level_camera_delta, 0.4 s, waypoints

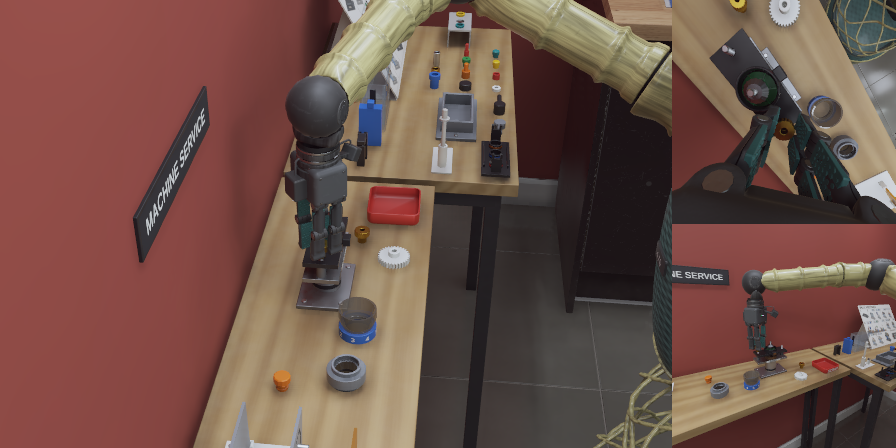R -32 865 1237, 0 100 2, 51 2 -86, 23. Camera 1002, 0 56 83, 100 1 0

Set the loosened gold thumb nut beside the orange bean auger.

R498472489499515501490
